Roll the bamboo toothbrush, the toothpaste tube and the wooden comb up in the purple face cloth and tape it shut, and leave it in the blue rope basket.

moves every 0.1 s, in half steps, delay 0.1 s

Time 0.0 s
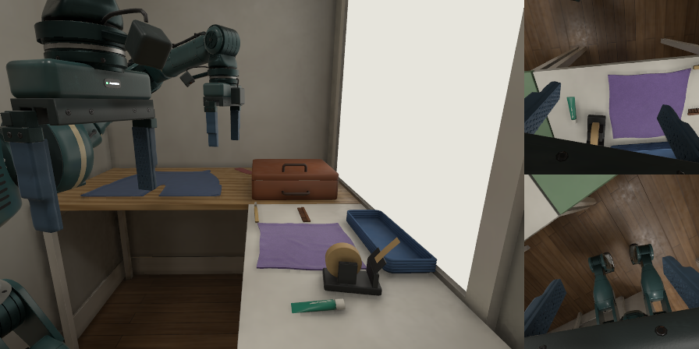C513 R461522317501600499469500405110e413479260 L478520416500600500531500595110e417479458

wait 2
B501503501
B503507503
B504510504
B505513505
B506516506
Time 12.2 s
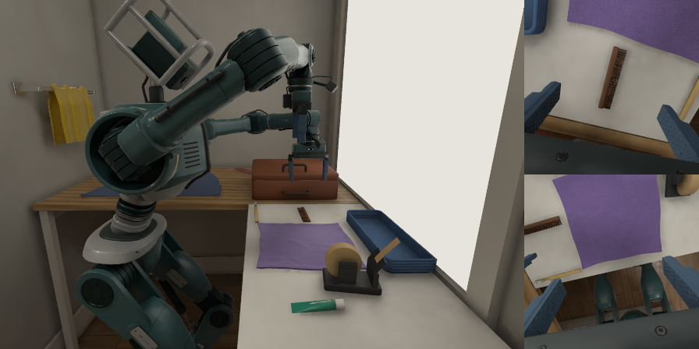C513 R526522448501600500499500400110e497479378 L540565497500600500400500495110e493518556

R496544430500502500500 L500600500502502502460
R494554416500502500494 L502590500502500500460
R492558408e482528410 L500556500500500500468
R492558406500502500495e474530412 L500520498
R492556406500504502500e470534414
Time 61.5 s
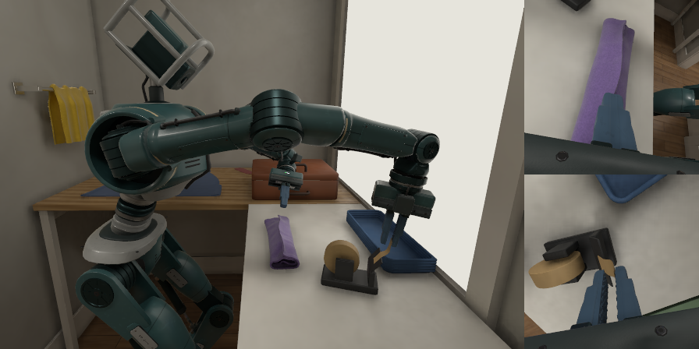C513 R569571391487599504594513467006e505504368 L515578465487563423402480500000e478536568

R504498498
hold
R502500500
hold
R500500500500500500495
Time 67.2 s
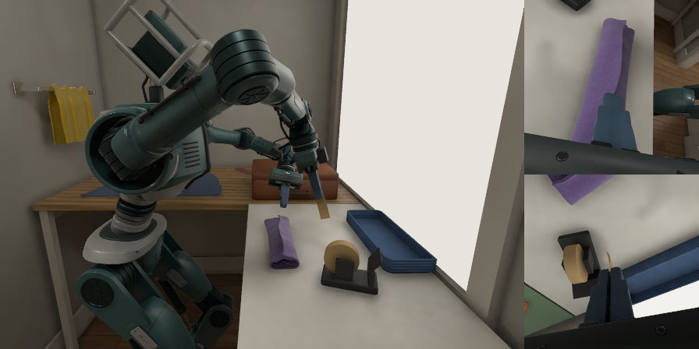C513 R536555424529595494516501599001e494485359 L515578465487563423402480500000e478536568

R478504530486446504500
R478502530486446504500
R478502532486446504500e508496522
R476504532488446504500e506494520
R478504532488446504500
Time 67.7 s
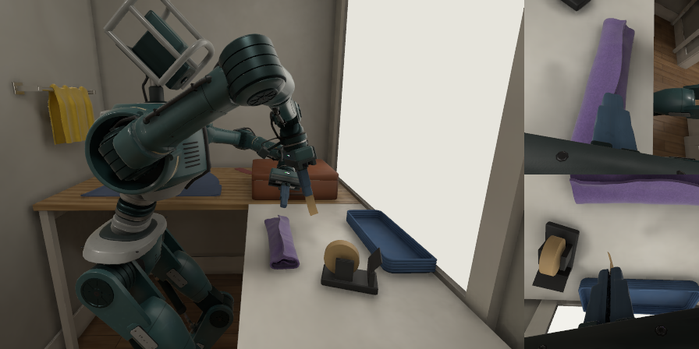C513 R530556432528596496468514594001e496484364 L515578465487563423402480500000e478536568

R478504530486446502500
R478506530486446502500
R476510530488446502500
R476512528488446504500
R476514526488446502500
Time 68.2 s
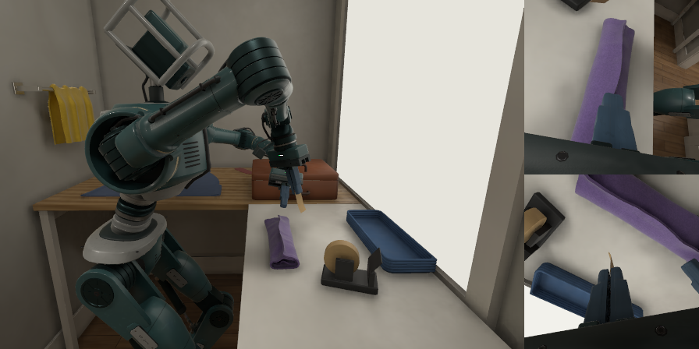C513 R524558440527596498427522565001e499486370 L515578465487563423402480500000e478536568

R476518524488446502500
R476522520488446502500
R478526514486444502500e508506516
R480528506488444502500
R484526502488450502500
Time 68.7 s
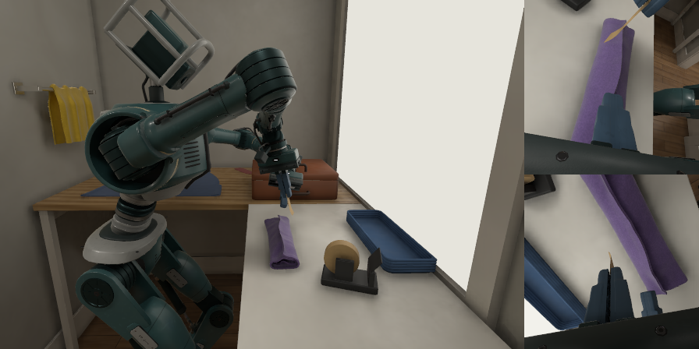C513 R518564445526597499405526519001e502488374 L515578465487563423402480500000e478536568

R490520500494468500500
R494514500
R496508500500498500500
hold
hold
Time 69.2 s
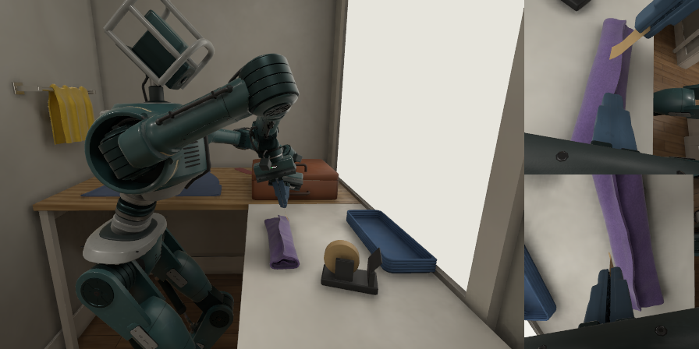C513 R516568445526597500403526500001e502490374 L515578465487563423402480500000e478536568

hold
R496508500500500486500 L500502488500500508500
R492520498498500472500 L502506474500502516500
R486530498498500466500 L506510460500502518500
R484536500500500466500 L506510454500500518500
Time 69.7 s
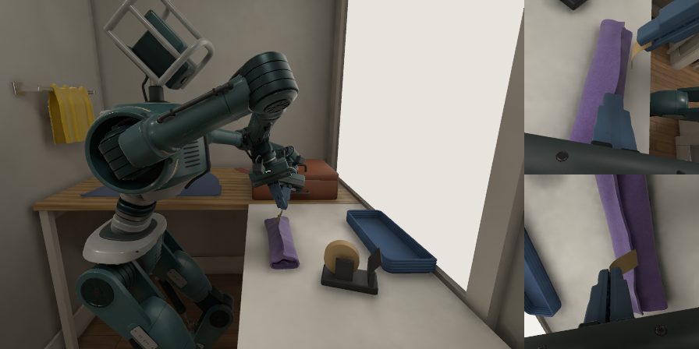C513 R514571445541591499409541500001e503488379 L516579460481562424404471501000e483537564

R482540500500500466500 L506510450500498518500
R480540498500500466500 L506510448498500516500
R484536500500500466500e510518576 L508512448498500516500
R486532500500500468500e508524578 L508510452500500516500
R490524500500500476500e506524560 L504506470500500510500
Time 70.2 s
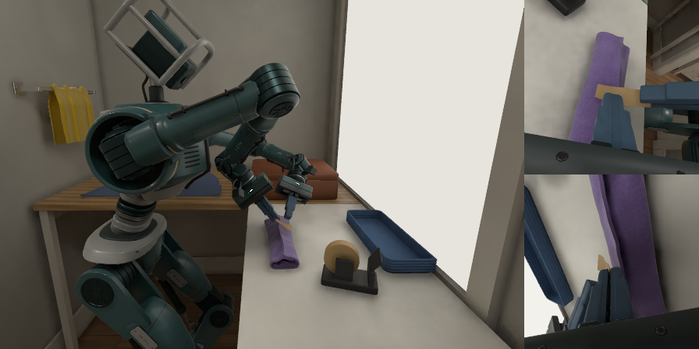C513 R510581445566575500425566499001e505492397 L518581447472558423410457501000e492542552

R492518500502500486500e504520538 L500504488
R492516500 L496510496
R488518500 L492518494
R488522500 L490524494
R492524500 L490524494
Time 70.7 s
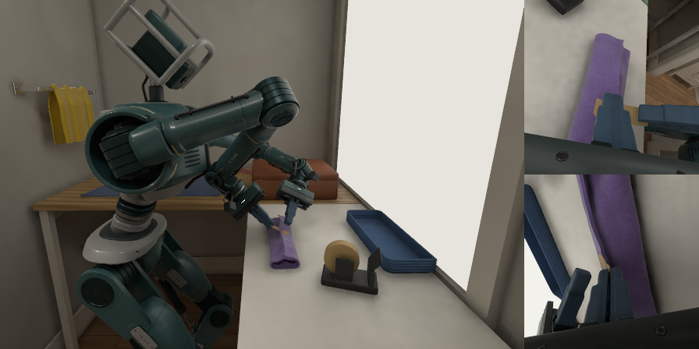C513 R507586445571571501429571500001e506498403 L516585445471557423410456501000e493544550

R496524500 L490522494
R500522500 L492520494
R504520500 L494516494
R508518500 L496510496
R508512498 L498506498
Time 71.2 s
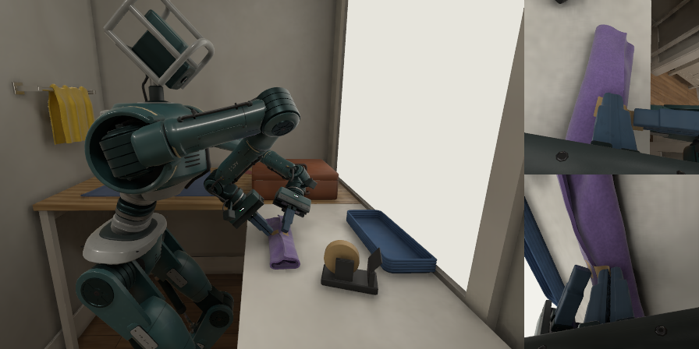C513 R507592445571571501429571500001e507502405 L515589443471557423410456501000e493546550

R506508500
hold
hold
hold
R498502500500500508510
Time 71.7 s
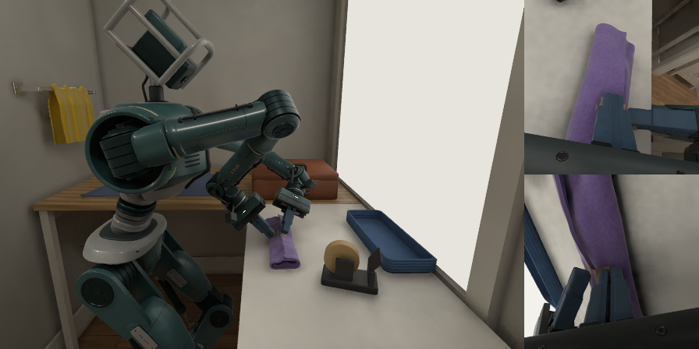C513 R508593445570571501429570500001e508503405 L514590443471557423410456501000e493546550

R494506500500500520518
R492506500498500528500
R490506500498500532514 L500500500
R488504500500500534500
R488502500500500534508e498486456
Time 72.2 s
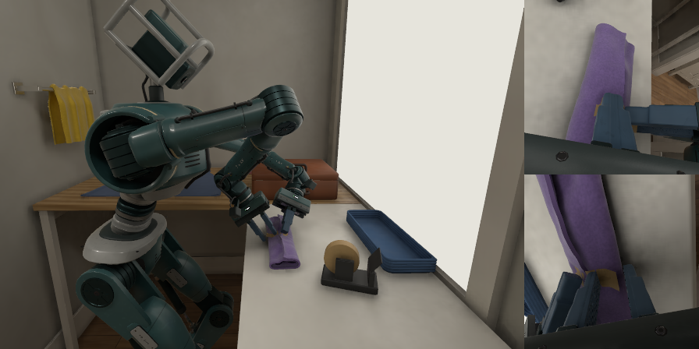C513 R506594445551586500414551500028e508500395 L514590443471557423410456501000e493546550

R490500500500500532500e498486458
R490498500500500532500e498492460
R486500500502500526500e498498472
R484502502502500518495
R482506502500500514500
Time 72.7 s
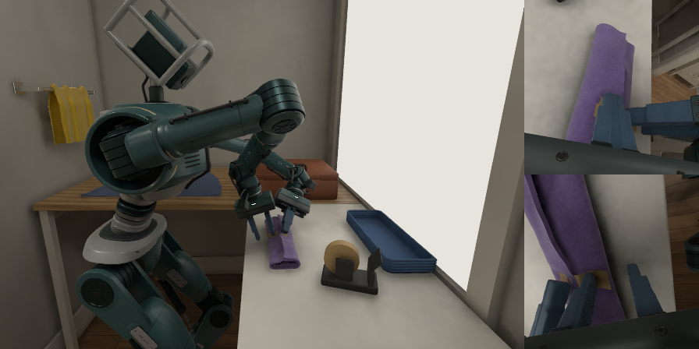C513 R502594445529596500404529500032e508499387 L514590443471557423410456501000e493546550

R484510500500500512496
R488512498500500510500
R492512498500500508497
R498512500500500508500
R502510500500500510500
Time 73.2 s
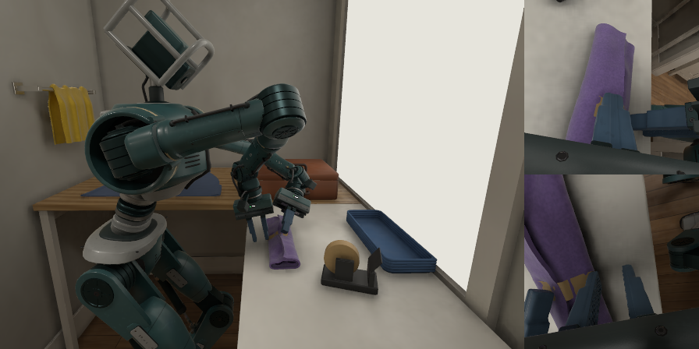C513 R500597445520598500402520500025e508501386 L514590443471557423410456501000e493546550

R504506500
hold
hold
hold
R494482498 L504488504
R488460496 L506476512502500500500
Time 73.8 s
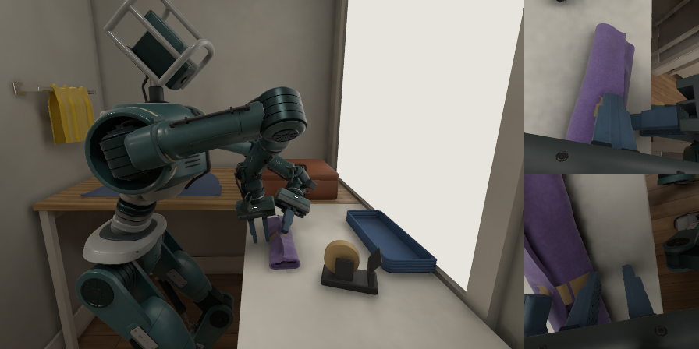C513 R500598445517599500401517500025e508501385 L514590443471557423410456501000e493546550

R494436488504500502500 L508464524508500494500e502462516
R506426476508500506510 L508460534514502488516
R524440454514500510500 L504468544522504482500
R536464436516498510528e460494378 L496482554526504480535
R542486422514498510500e454510378 L492494558528506478500
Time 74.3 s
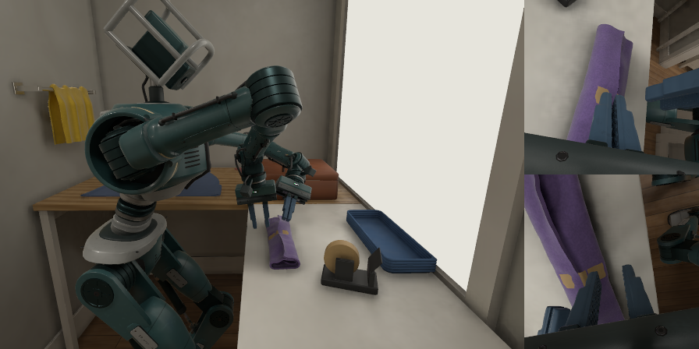C513 R502582438513599508401513501025e501494364 L516582452476569431406465497012e492534556

R542500422514498510540e450524388 L488502558530506478537
R538506428514500510537e450532404 L486506556530508480500
R532506436514500510540e452532420 L486506556530508480537
R526504452514498510537e458528436 L488504552530508480500
R518504466514498508500 L488504546532508480538
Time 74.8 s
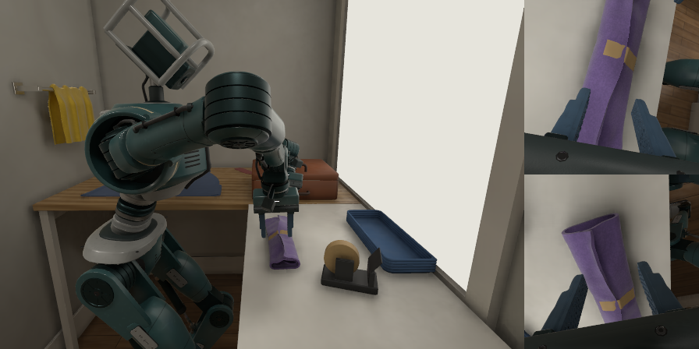C513 R511582419503598521400503501067e488502340 L513582467488588453401485496057e488525561

R510502482508500506500 L490504534532508480500
L494504522528508482500
R502500500500500500500 L496502512518504490500
hold
L500500500502500500500
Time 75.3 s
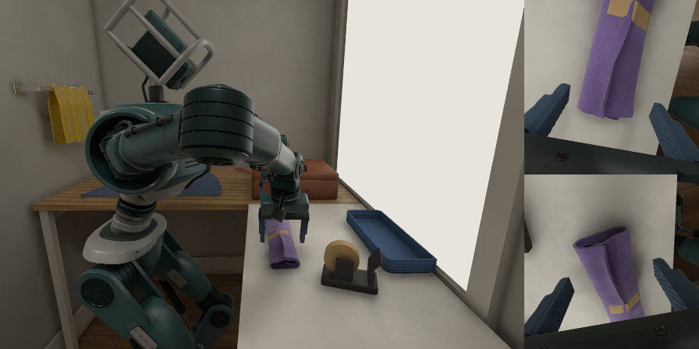C513 R513583416500597526400500500090e486504337 L511583474500597474400500500091e489521560

hold
R500504502498500500503 L502502500500500500504
R504518508494500500500 L502518502
R508536514488500500500 L500540504
R508552516484500500500 L500556504
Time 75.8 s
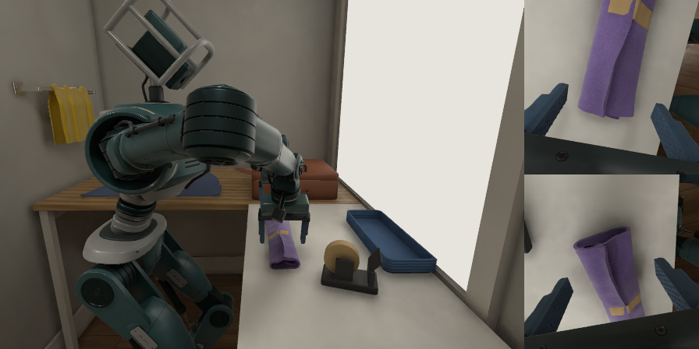C513 R514584417500597524400500500093e488504338 L511584474500597474400500500095e490521560

R506560512484500500500 L500560502
R502552504484500500500 L500550500
R500538500486500500500 L500536500
R500518500490500500500e516496526 L500518500
L500506500
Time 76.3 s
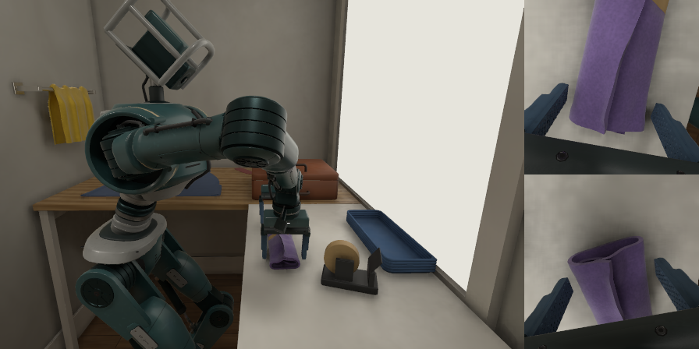C513 R515597419500599510400500500093e497507350 L512597475500597474400500500095e490528559

hold
R500500500500500498497 L500500500500500500497
hold
R500500500500500500497 L500500500500500500497
hold
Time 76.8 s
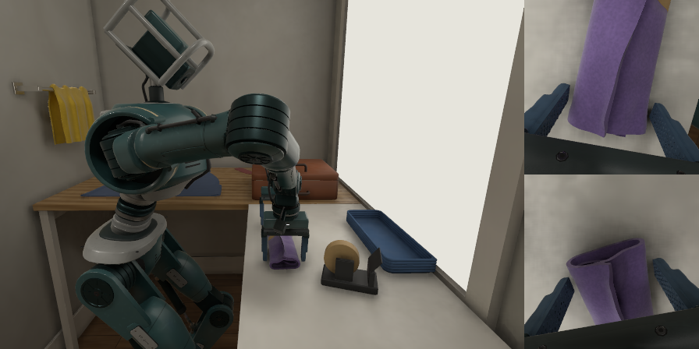C513 R515598419500600508400500500087e498506351 L512598475500597474400500500088e490528559

R500500500500500500497 L500500500500500500497
hold
R500500500500500500497 L500500500500500500497
hold
R500500500500500500497 L500500500500500500497
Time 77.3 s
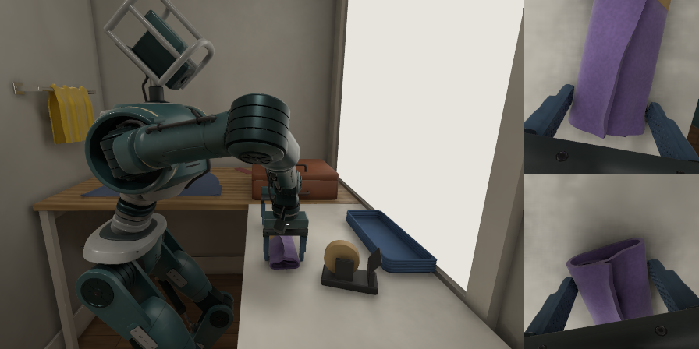C513 R515598419500600508400500500081e498506351 L512598475500597474400500500082e490528559

hold
R500500500500500500497 L500500500500500500497
hold
R500500500500500500497 L500500500500500500497
hold
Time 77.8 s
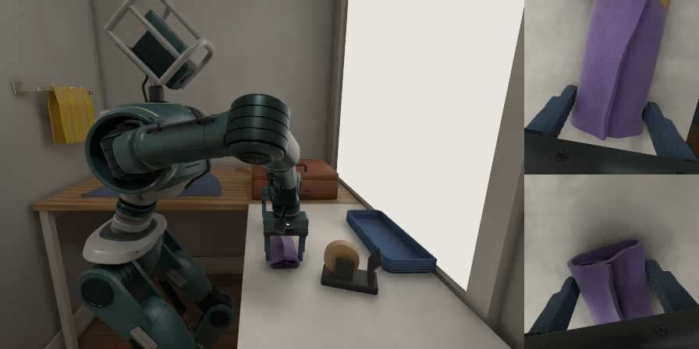C513 R515598419500600508400500500072e498506351 L512598475500597474400500500073e490528559

R500500500500500500497 L500500500500500500497
hold
R500500500500500500497 L500500500500500500497
hold
R500500500500500500497 L500500500500500500497
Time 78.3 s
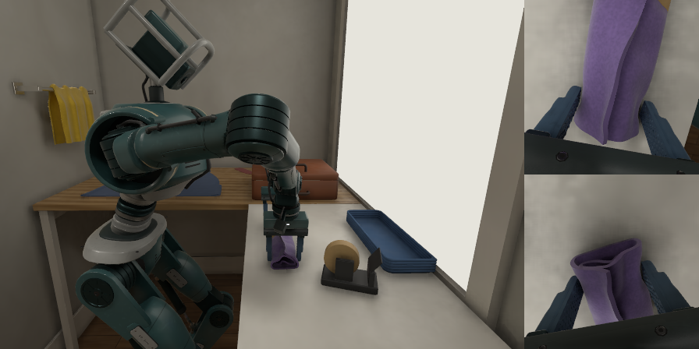C513 R515598419500600508400500500066e498506351 L512598475500597474400500500068e490528559

hold
R500500500500500500497 L500500500500500500497
hold
R500500500500500500497 L500500500500500500497
hold
